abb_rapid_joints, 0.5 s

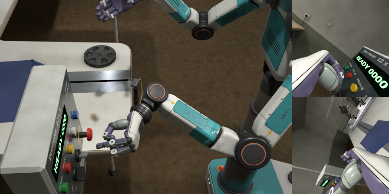R joints 36 18 -5 106 64 -59 86, 604 -87 469, 17 98 14, 94 -12 -31, 93, tips 15 -10 122, 21 103 119, 4 105 123, -13 105 119, -28 101 98. L joints 33 27 -27 96 -44 -87 151, 637 370 331, 94 32 -14, 31 -95 -4, 0, tips 22 -45 80, 18 -50 119, 6 -36 87, -9 -31 78, -20 -32 71. Torso joints 516. Camera 535 831 984, -3 -69 -72, -100 5 -1
T_ROB_R: MoveAbsJ [36.2,18.2,-4.7,106.0,63.9,-59.3,85.8], vmax, fine, tool0;
T_ROB_R: g_MoveTo 93.1;
T_ROB_R: Set_thumb [14.8,-9.7,122.0];
T_ROB_R: Set_index [21.3,103.4,119.1];
T_ROB_R: Set_middle [3.9,105.1,122.9];
T_ROB_R: Set_ring [-12.6,105.4,119.5];
T_ROB_R: Set_little [-28.4,101.5,98.4];
T_ROB_L: MoveAbsJ [32.8,27.2,-27.2,96.3,-44.4,-87.2,151.0], vmax, fine, tool0;
T_ROB_L: g_MoveTo 0.0;
T_ROB_L: Set_thumb [21.6,-45.2,79.8];
T_ROB_L: Set_index [18.0,-50.2,119.5];
T_ROB_L: Set_middle [6.2,-36.1,86.8];
T_ROB_L: Set_ring [-9.1,-31.1,78.2];
T_ROB_L: Set_little [-19.6,-31.8,71.2];
Set_torso [516.1];

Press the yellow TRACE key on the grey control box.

T_ROB_R: MoveAbsJ [36.3,18.2,-4.6,105.8,64.0,-59.2,85.7], vmax, fine, tool0;
T_ROB_L: MoveAbsJ [34.4,24.8,-28.7,91.0,-46.0,-86.1,152.9], vmax, fine, tool0;
T_ROB_L: Set_thumb [20.9,-45.2,79.7];
T_ROB_L: Set_index [18.0,-49.9,119.7];
T_ROB_L: Set_middle [6.3,-36.0,86.9];
T_ROB_L: Set_ring [-9.1,-30.9,77.7];
T_ROB_L: Set_little [-19.3,-31.9,71.2];
